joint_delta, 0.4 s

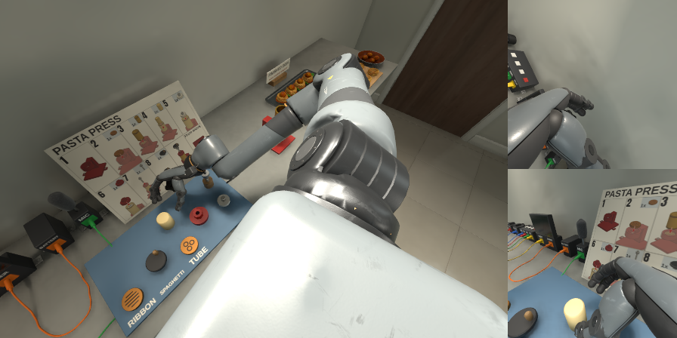R joints 28 79 -73 118 24 -3 88, 462 -143 100, -14 63 -77, 97 22 1, 58, tips 17 10 123, 27 84 125, 6 84 124, -13 40 66. L joints -18 51 38 127 -87 47 -93, 475 281 495, 50 -87 4, -82 -45 36, 96, tips 17 13 122, 29 -106 124, 6 -107 125, -18 -107 121. Torso joints 753. Base. Head -56 55. Camera 91 -59 676, 32 -47 -82, -83 -56 0

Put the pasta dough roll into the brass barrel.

R497489501494498496498498t500501500i500498500m500498500r500500500 B500500500 E501500
